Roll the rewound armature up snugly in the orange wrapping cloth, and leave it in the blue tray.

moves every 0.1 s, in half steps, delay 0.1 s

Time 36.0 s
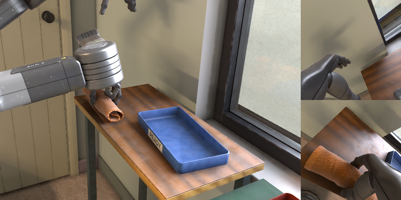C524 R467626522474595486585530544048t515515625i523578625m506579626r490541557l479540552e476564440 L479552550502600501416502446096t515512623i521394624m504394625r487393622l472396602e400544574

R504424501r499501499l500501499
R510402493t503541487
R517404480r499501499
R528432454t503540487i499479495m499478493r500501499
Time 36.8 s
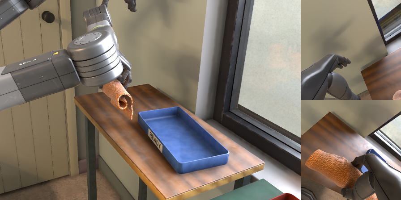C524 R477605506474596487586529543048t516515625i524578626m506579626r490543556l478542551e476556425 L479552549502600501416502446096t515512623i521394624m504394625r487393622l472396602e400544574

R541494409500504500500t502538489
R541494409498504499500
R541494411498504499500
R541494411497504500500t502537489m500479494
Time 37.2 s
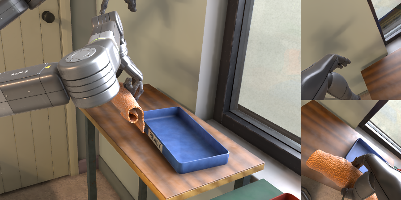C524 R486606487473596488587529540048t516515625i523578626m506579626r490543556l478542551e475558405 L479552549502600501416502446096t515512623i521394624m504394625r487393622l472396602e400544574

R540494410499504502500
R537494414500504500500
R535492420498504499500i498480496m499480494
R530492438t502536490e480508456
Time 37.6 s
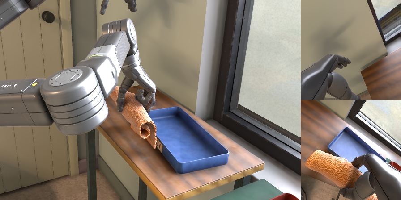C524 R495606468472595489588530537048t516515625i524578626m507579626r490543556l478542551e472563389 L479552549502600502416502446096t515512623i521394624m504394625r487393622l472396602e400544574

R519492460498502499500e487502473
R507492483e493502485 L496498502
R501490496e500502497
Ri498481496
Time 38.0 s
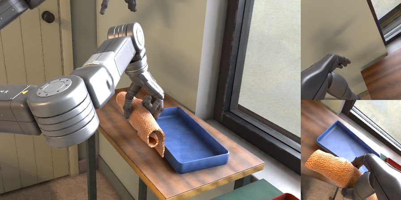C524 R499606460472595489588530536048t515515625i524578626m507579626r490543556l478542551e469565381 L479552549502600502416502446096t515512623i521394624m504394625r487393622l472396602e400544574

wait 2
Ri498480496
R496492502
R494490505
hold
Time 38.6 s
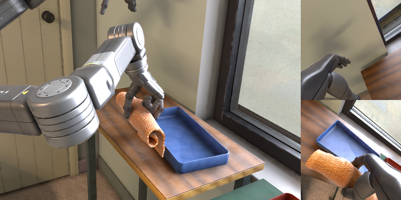C524 R499606460472595489588530536048t515515625i524578626m507579626r490543556l478542551e469565381 L479552549502600502416502446096t515512623i521394624m504394625r487393622l472396602e400544574

R498490503
hold
hold
hold
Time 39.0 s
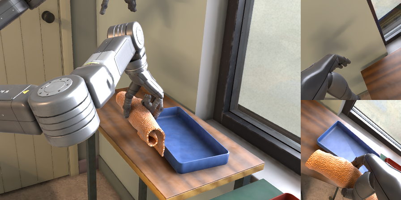C524 R499606460472595488588530536048t515515625i524578626m507579626r490543556l478542551e469565382 L479552549502600502416502446096t515512623i521394624m504394625r487393622l472396602e400544574

R507498505
R521506508
R538516512
R549520518
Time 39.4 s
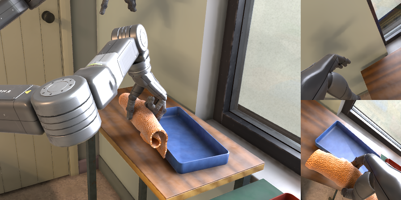C524 R502608461472595488588530536048t515515625i524578626m507579626r490543556l478542551e470565383 L479552549502600502416502446096t515512623i521394624m504394625r487393622l472396602e400544574

R554520521e515502530
R555514522501500498500
R555514522
R555518522
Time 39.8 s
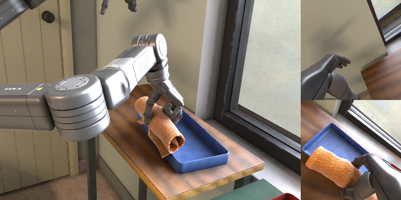C524 R514614466472595489588530536048t515515625i524578626m507579626r490543556l478542551e473566389 L479552549502600502416502446096t515512623i521394624m504394625r487393622l472396602e400544574

R551520522
R547520521
R542520520
R539518518
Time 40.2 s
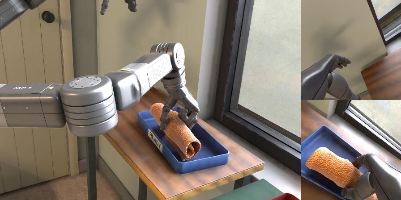C524 R526620470472595489588530536048t515515625i524578626m507579626r490543556l478542551e476569398 L479552549502600502416502446096t515512623i521394624m504394625r487393622l472396602e400544574

R530518514
R523514509502502494500
R507504505506502482500
R492494497511500471500
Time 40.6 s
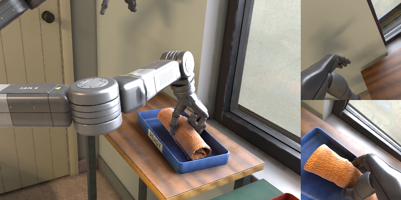C524 R532625473475596490589527536048t515515625i524578626m507579626r490543556l478542551e478572403 L479552549502600502416502446096t515512623i521394624m504394625r487393622l472396602e400544574

R485494494513500465500
R485496494513500465500
R483496496514500466500
R482496494514500466500
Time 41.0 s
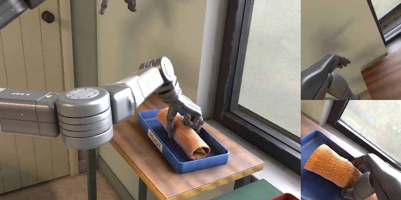C524 R531625472499600499593501537048t516515625i523578626m506578626r490543556l478542551e475573393 L479552549502600502416502446096t515512623i521394624m504394625r487393622l472396602e400544574

R482496494514500466500e483512461
R482498494513500468500e484516464
R485498497510500473500e489516475
R490502497507500480500t502536490i499481496e493514485
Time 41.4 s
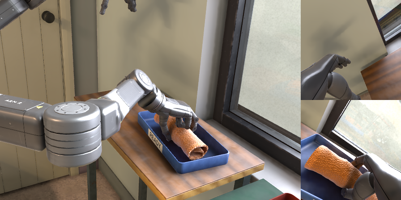C524 R529625471523597509590475536048t516515625i523578626m506578626r490543556l478542551e472576383 L479552549502600501416502446096t515512623i521394624m504394625r487393622l472396602e400544574

Rt501527494i499487498m499487496r500499502l500499501
R496500499t500508499i500499500m500498499r500498506l500499503
Rt500495500i500507500m500506499l501498507
Rt500493499i500507499m500506499r500499505
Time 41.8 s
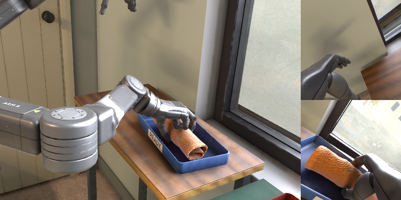C524 R528625471529595512588469535050t515515625i524580626m506580626r490541559l478540553e471578381 L479552549502600502416502446096t515512623i521394624m504394625r487393622l472396602e400544574

Rt500492499i500506499m500505499r500500503
Rt500495500m500503500r500500504l500500502
Rt500499500i500501500m500501500r500500505l500500502
Ri500499500m500499500r500500505
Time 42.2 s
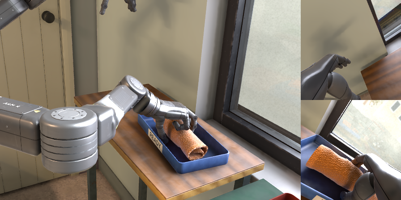C524 R528625471529595511588469535064t515507624i524587625m506586625r490540564l479539559e470578381 L479552549502600502416502446096t515512623i521394624m504394625r487393622l472396602e400544573

Rr500500505
hold
Rr500500501
Rr500500501
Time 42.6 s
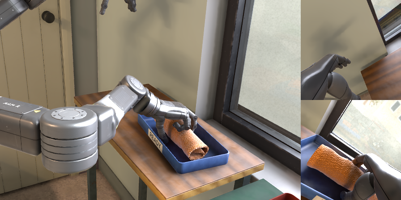C524 R528625471529595511588469535063t515508624i524586625m506586625r490540569l479539560e471578381 L479552549502600502416502446096t515512623i521394624m504394625r487393622l472396602e400544573

Ri500499501
Rr499500500
R497496500t500496500i500504500m500504500r500500499
R496494499i500504500r500500499
R496488499i500504500m500504500r500500498
R496484499i500501500m500501500
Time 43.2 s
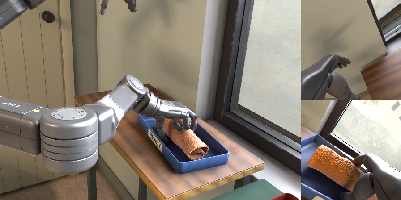C524 R528625471529595511588469535068t515505624i524589625m507589625r490540569l479539560e470578381 L479552549502600502416502446096t515512623i521394624m504394625r487393622l472396602e400544573

R491470499r500500498
R487450498
R479428495499500502500t500495500i500505500m500505500
R467416488495500511500t500489500i500510500m500510500
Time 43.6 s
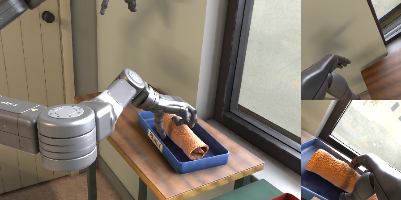C524 R527619471529595512588469535071t515504624i524590625m507590625r490540567l479539560e470576380 L479552549502600502416502446096t515512623i521394624m504394625r487393622l472396602e400544573

R459414485493500517500t500489500i500510500m500511500
R456420486493498520500i500507500
R462438488494500515500
R474456491495500511500
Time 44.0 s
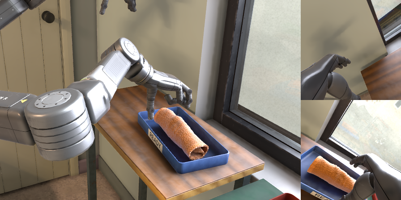C524 R519602468519598508591479537093t515493624i524601626m507601625r490540567l479539560e468568378 L479552549502600502416502446096t515512623i521394624m504394625r487393622l472396602e400544574

R485474497e498484503
Re497488500
hold
hold
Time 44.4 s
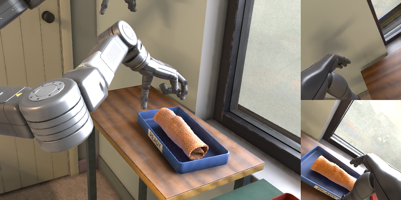C524 R515596466514599506592485537095t515492624i524602626m507602625r490540567l479539560e467565378 L479552549502600502416502446096t515512623i521394624m504394625r487393622l472396602e400544573

hold
hold
hold
R500498500
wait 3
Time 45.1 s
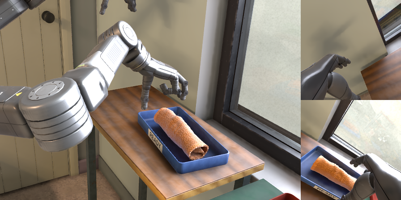C524 R516597466514599506592485537095t515492624i524602626m507602625r490540567l479539560e467565378 L479552549502600502416502446096t515512623i521394624m504394625r487393622l472396602e400544574

hold
hold
hold
hold
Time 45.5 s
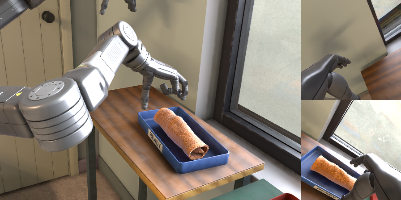C524 R516597466514599506592485537095t515492624i524602626m507602625r490540567l479539560e467565378 L479552549502600502416502446096t515512623i521394624m504394625r487393622l472396602e400544574

hold
hold
hold
hold
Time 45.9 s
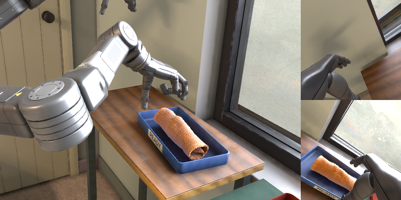C524 R516597466514599506592485537095t515492624i524602626m507602625r490540567l479539560e467565378 L479552549502600502416502446096t515512623i521394624m504394625r487393622l472396602e400544574

done
